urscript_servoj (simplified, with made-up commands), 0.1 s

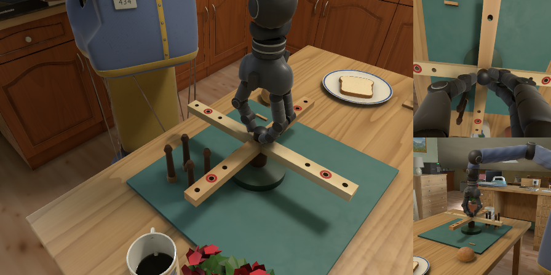R joints 111 11 -101 98 -80 19 151, 715 106 142, 0 1 -100, 90 44 0, 18, tips 0 -21 176, 15 20 178, -15 20 178. Torso joints 512. Camera 1164 -199 577, -70 28 -65, 39 92 -2
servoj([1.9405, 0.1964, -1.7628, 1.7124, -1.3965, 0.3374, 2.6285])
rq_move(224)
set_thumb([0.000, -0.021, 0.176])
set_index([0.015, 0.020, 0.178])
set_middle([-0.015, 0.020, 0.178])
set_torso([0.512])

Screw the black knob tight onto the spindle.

servoj([1.9463, 0.1972, -1.7720, 1.7129, -1.3897, 0.3429, 2.6164])
rq_move(249)
set_thumb([0.000, -0.010, 0.172])
set_index([0.015, 0.012, 0.175])
set_middle([-0.015, 0.011, 0.175])
